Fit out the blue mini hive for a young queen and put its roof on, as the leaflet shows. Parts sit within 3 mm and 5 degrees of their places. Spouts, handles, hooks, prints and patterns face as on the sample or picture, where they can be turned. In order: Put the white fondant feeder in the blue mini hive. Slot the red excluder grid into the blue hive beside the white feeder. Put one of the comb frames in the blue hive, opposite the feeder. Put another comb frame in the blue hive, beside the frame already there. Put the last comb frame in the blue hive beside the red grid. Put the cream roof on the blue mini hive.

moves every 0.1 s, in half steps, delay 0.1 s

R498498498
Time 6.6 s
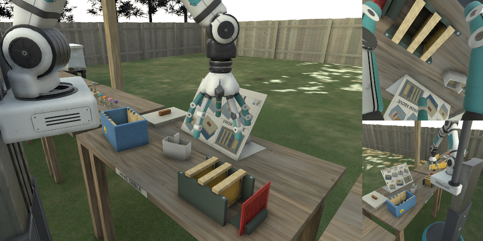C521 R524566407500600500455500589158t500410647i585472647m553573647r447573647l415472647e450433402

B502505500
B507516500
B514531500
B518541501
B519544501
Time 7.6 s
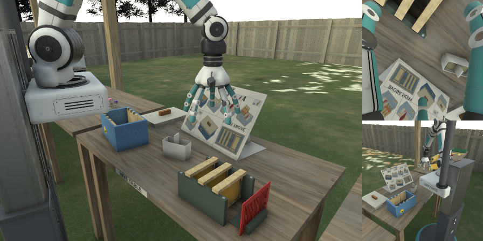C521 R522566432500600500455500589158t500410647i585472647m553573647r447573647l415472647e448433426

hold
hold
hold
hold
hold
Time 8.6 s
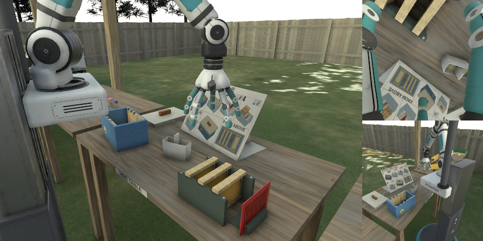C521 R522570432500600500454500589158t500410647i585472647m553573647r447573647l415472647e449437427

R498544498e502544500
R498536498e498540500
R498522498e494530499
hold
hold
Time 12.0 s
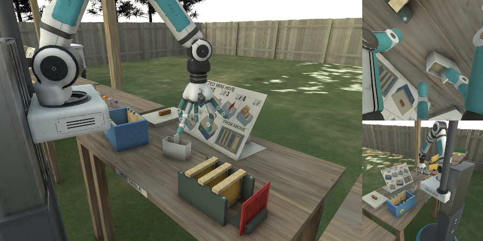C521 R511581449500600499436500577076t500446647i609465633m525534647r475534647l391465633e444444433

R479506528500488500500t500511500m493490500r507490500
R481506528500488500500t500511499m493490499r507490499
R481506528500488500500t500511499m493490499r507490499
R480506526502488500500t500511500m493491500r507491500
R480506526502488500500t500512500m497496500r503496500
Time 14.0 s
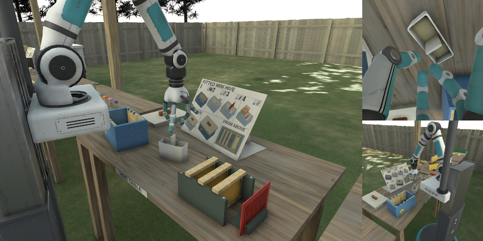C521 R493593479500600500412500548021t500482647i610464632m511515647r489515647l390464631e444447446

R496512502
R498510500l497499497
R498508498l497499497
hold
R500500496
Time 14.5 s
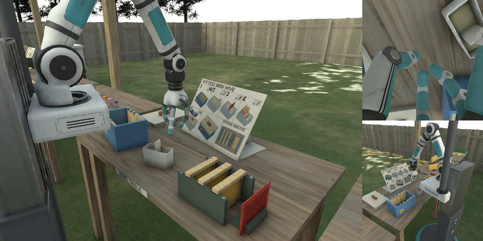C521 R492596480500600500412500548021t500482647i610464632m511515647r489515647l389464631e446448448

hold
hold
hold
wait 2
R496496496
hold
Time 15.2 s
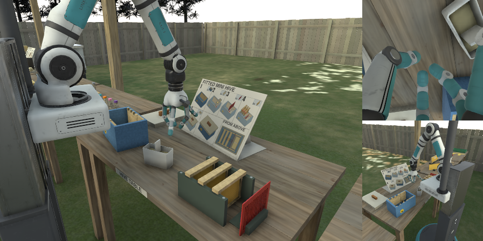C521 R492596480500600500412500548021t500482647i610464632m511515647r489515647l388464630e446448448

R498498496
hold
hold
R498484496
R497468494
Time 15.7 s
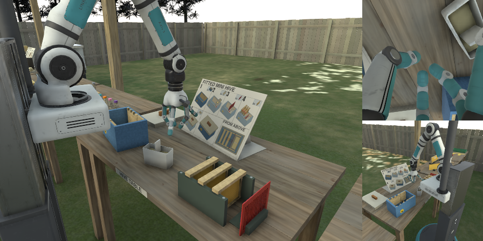C521 R492595480500600500412500548021t500482647i610464632m511515647r489515647l388464630e445447447

R480462482
R461466466
R442482451500498500500
R433500442
R437516444500498500500
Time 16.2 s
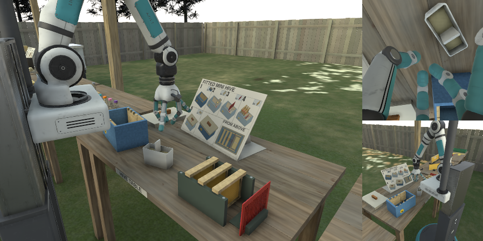C521 R481589470500600500412500547021t500482647i610464632m511515647r489515647l388464630e434441439

R446528453
R467532469
R485526485
R495516493
hold
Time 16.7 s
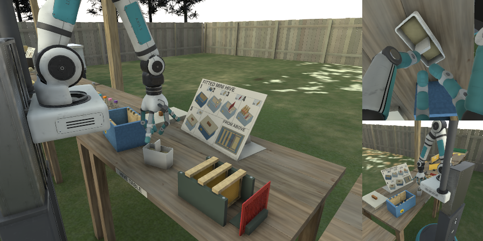C521 R473596463500600500412500547021t500482647i610464631m511515647r489515647l388464630e435442439

hold
hold
R500514498500498500500
R500532498
R500542498
R500540498
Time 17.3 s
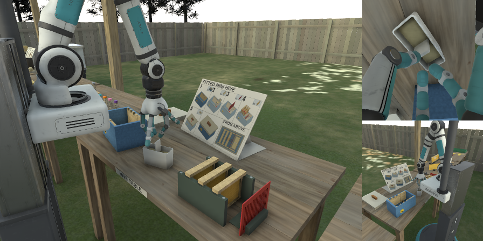C521 R473600463500600500411500546021t500482647i610464631m511515647r489515647l388464630e441444443

R500532498
R498522498
R498510496
hold
hold
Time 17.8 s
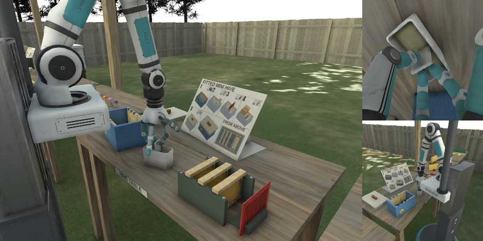C521 R473607463500600500411500546021t500482647i610464631m511515647r489515647l388464630e446448446

Rt500502500i502499498m499498500r501498500l499500499
Rt500505500m497496500r503496500
Rt500505500m497495500r503495500
Rt500506500m497495500r503495500l498499498
Rt500506500m496495500r504495500
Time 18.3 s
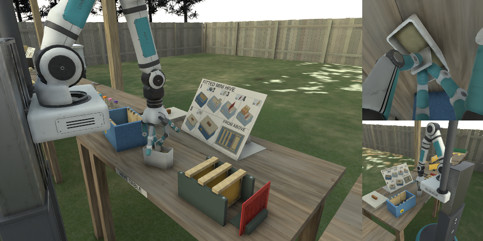C521 R473607463500600500411500546010t500487647i611464631m508510647r492511647l389464631e446447446

Rt500506500m496495500r504495500
Rt500501499m495494501r505494501
R498500498t500505497m496496497r504494498
Rt500511493i500501500m493491492r507491492l502501502
Rt500518489i497501503m490487487r510488487l505502504
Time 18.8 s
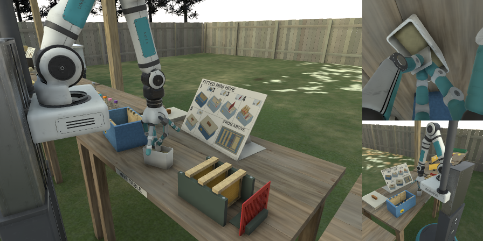C521 R473607463500600500411500546004t500489647i610464632m506507648r494507649l388464630e446448446

Rt500519488i494502505m489487488r511487488l508503507
Ri494502505m489486489l508502506
Ri494502505l505501504
Ri495502504
hold
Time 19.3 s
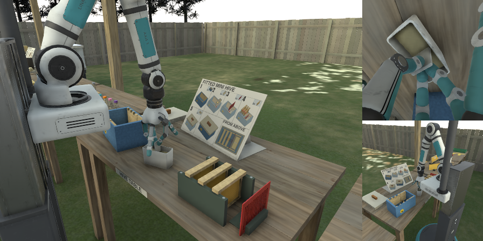C521 R473607463500600500411500546003t500491646i602467638m506508647r494508648l400467640e446448446

R500494498l500501500
R502480500
R504460500
R504440500i499500500m489485488l502500501
R504424502
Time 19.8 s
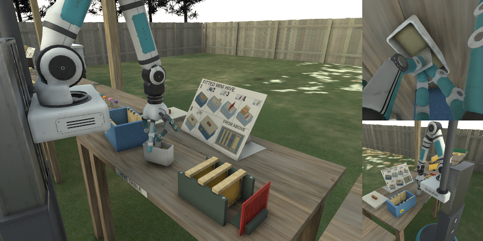C521 R474600464500600500411500546003t500491646i600468640m506508647r494508648l401468640e440444442

R506418503r510486490l503500502
R508420505i496501502l503501502
R505422507i494502503l502501501
R501422510i494502503r510487490l500500499
R490422521500498500500i495502503l500500499
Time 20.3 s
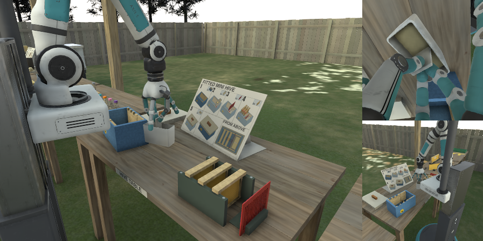C521 R475579466501600500411501546003t500491646i594469643m506508647r494508648l404469642e421438430

R475430534500492500500i495502502l503501501
R464448543500480502500l505502503
R460468545502468502500l506502503
R458484544502464502500
R456494544500464500500
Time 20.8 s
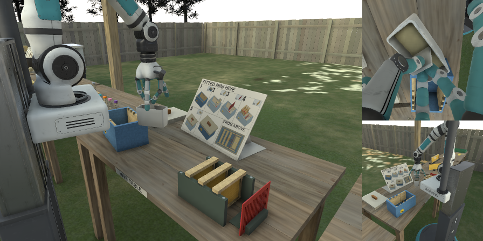C521 R466567477500600500404500526003t500491646i589471645m506508647r494508648l410471645e411437424

R454498544500462500500
R454498542502462502500
R454498542502462502500
R454498542502464500500
R454500542502464500500
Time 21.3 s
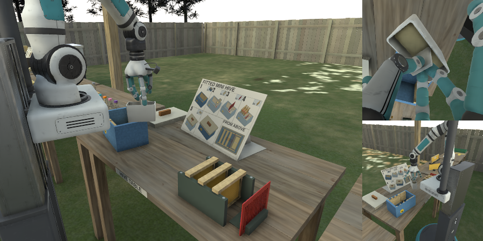C521 R453567490501600500400501491003t500491646i589471645m506508647r494508648l411471645e412437426

R456500542500462502500
R456502544500462502500
R456504544502464500500
R454506544502464500500
R454508542502466502500t500518489r509488491
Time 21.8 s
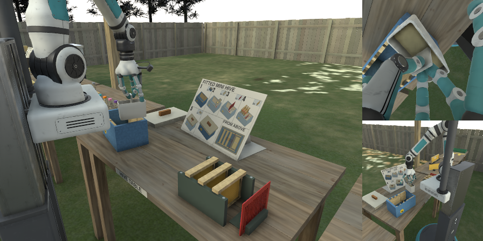C521 R441569502501600500410500457003t500491646i589471645m506508647r494508648l411471645e414437432

R463510533502478502500
R474508524502490500500
R487504511500496500500
R496500502m489484487
R500496498
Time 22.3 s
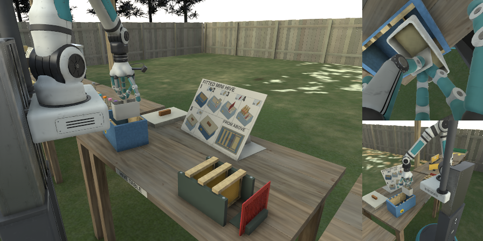C521 R434572508500600499415500447003t500492647i589471645m506508647r494508648l411471645e414438438

hold
R500496498502500500500
hold
R500498496
R502502496
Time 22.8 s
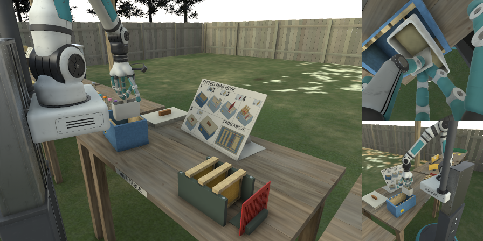C521 R434572508500600500415500447003t500492647i589471645m506508647r494508648l411471645e414438438

R502506496
R502508496
R502508496
R500508498
R500506498
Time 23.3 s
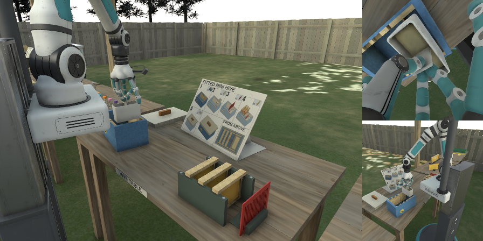C521 R435575508500600500415500447003t500492647i589471645m506508647r494508648l411471645e415438440

R500506498
R500506496
R500506496
R500506498
R500504498t500518488m488483487r509489492
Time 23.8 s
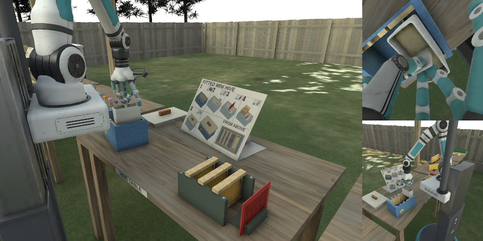C521 R435577508500600500415500447003t500492647i589471645m506508647r494508648l411471645e416439442

R500502498
hold
hold
R498498496
R500510496
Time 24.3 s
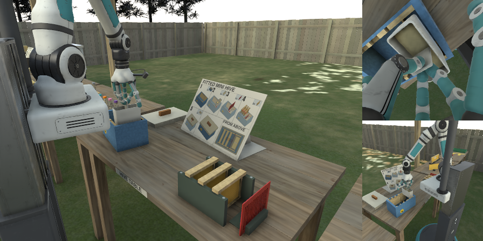C521 R435578508500600500415500447003t500492646i589471645m506508647r494508648l411471645e416439443

R500526496500500502500
R500546498
R500562498502502502500
R500568498
R502566496
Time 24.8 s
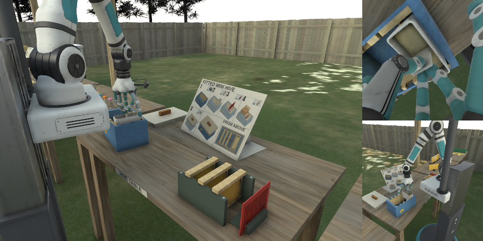C521 R435592508498600500415499448003t500492646i589471645m506508647r494508648l411471645e420443456

R500556496
R500544498
R500530498
R500520496t500514491m490487490r506492494
R498508496t500505497m497495497r502497498
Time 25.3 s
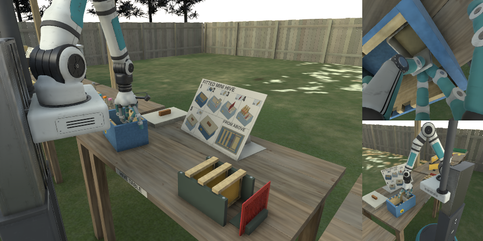C521 R435604508499600501415499448003t500492646i589471645m506508647r494509648l411471645e424449466

R498502496t500499500m501500500r500501500
Rm501500500
Rt500499500m501501500r500501500
Rr500501500
Rt500497499i503499499m501502499r498503499l497499499
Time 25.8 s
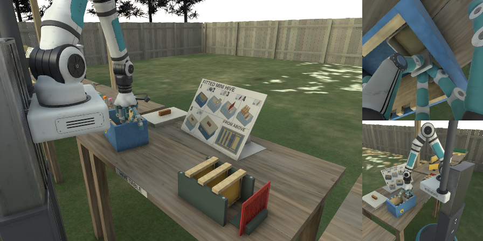C521 R435604508499600501415499448008t500489647i589471645m507510648r493510648l411471645e424449467

Rt500495499i510497495m502503499l490497495
Ri513496492m502502499l487496492
Rt500498501i513496492m502502500r500501500l487496492
Ri511496492r500500499l488496491
Rt500501500i508497494l490497492
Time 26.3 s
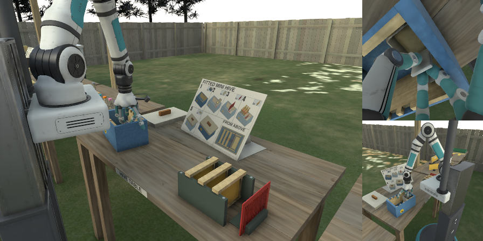C521 R435604508499600501415499448013t500485647i604467636m507511646r491512647l395466636e424449467

Ri507497495m503502501l493498494
Ri505498496l495498496
Ri504499497m504502501
R500496496
R500480496i503499497m504502502
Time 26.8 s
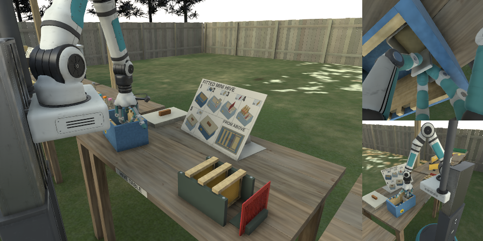C521 R435604508499600501415499448013t500486646i611464631m507512646r491512646l388464630e424449467

R500462496t500498500i502499498m505503502r499501500l499500499
R505440492
R513430485500502500500m500501499
R535440465500506500500m498499499l498499498
R555458447500510500500
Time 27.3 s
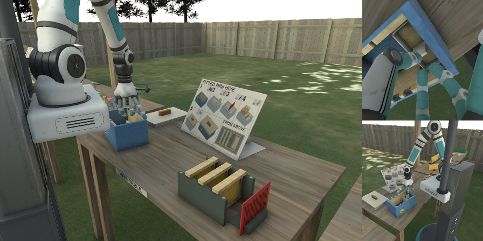C521 R439590504499600501414499450017t500484646i613463629m511514647r490513646l389464631e421442452

R570478432498518500500
R579490427498524500500l499500499
R581498423498528500500
R581502421498528500500
R580502419498528498500
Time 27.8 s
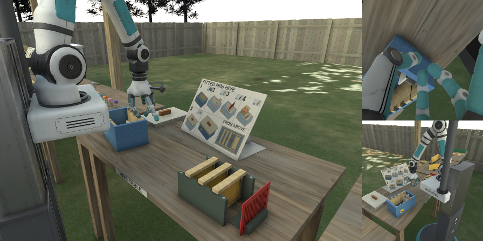C521 R460587485498600501405498470017t500484646i613463629m510513646r490513646l389464631e425440441

R580500419498530498500l498499498
R580500419498530498500
R580502419498528498500
R580502419498528498500l499500499
R580502417498530498500
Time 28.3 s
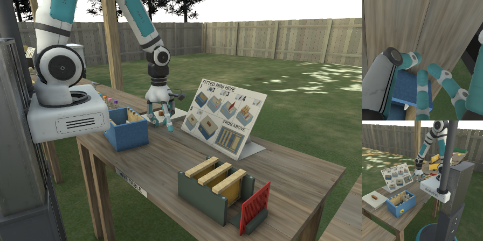C521 R481588464498600501400499496017t500484646i613463629m510513646r490513646l387463629e432440436

R578502417498530498500
R578500417498528500500
R578500417498528500500
R576502414498530498500l498499498
R574502414498530498500
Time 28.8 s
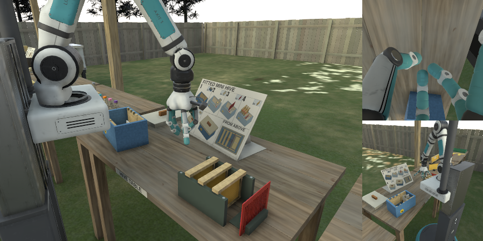C521 R502588442499600501403498524017t500484646i613463629m510513646r490513646l389464631e443443430

R574502414498530498500
R572502412498530498500
R570502412498528498500
R568500410498528500500
R568500410498528500500
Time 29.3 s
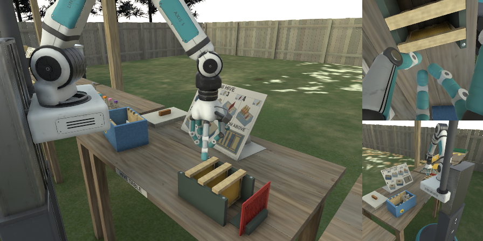C521 R522589418499600501413499549017t500484646i613463629m510513646r490513646l387463629e455449421

R566500410498528498500
R564500411498530498500
R564500411498528498500
R564502411498524500500
R560508417500516500500
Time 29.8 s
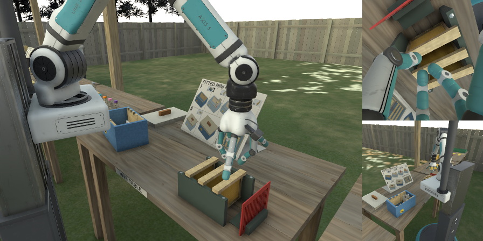C521 R540589394499600500428499570017t500484646i613463629m510513646r490513646l387463629e467458411

R553514428500510498500
R535520449498506498500
R517522471
R505514490
hold
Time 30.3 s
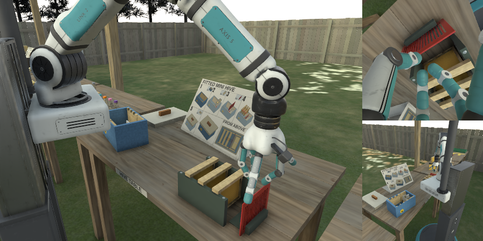C521 R549594382499600500432500573017t500484646i613463629m510513646r490513646l387463629e474467404

R498498502
hold
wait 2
R496496504
hold
R498498504
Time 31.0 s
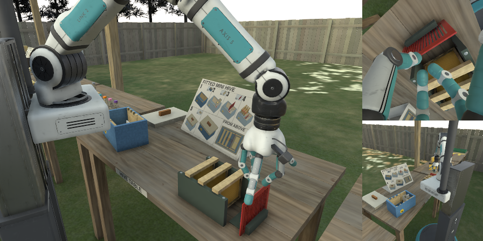C521 R549594382500600500432500573017t500484646i613463629m510513646r490513646l387463629e474466405

hold
hold
hold
R496514502
R496530502
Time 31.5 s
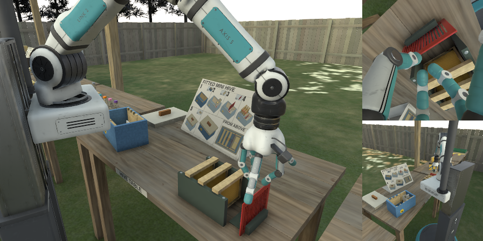C521 R549595382500600500432500573017t500484646i613463629m510513646r490513646l387463629e474467405

R498540502
R500540502
R498532502
R498520500
R496510500
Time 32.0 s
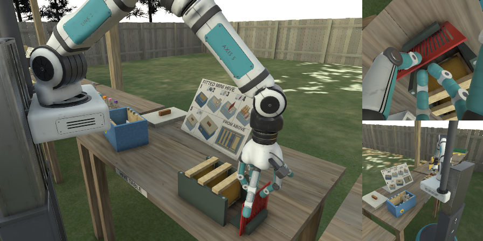C521 R549605383500600500432500573017t500484646i613463629m510513646r490513646l387463629e478472404

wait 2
Rt500501500m499499500r501499500
Rt500504500m497496500r503496500
hold
Rt500504500m497496500r503496500
Rt500504500m497496500r503496500
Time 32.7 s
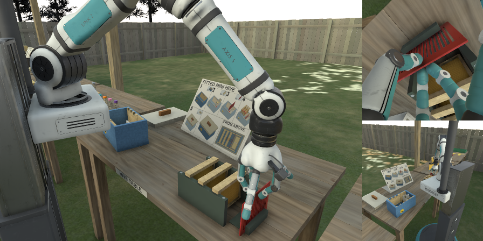C521 R549606383500600500432500573010t500487646i613463629m507510647r492510647l387463629e478472404

Rt500504500m497496500r503496500
Rt500504500m495495501r504495501
Rt500502500m495495501r505494501
Rt500503497i499501501m496497496r504497496l501501501
Rt500505496i496502504m495495493r505495493l505502504
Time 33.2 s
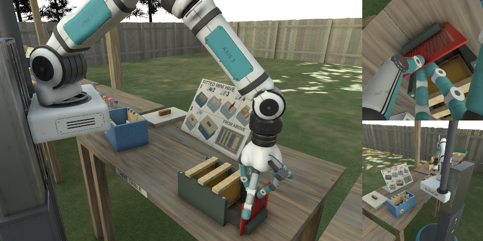C521 R549605383500600500432500573003t500490647i613463629m506507650r493507651l387463629e478472404

Ri493502506l507502506
Rt500506498m494494496r506495496l506502505
Rt500506498i494502505l506502505
Ri494502505l506502505
Ri494502504l506502504
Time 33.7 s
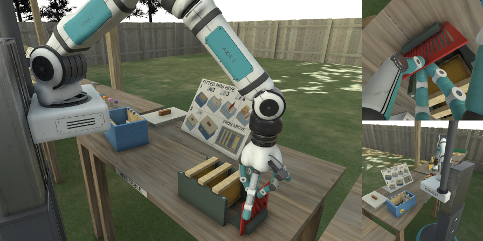C521 R549606383500600500432500573002t500492646i605466636m506507648r494507648l395466636e478472403

R498494500i497501502m494494495l506502504
R498480500
R498462500i497501502l505501503
R498442502
R498430502
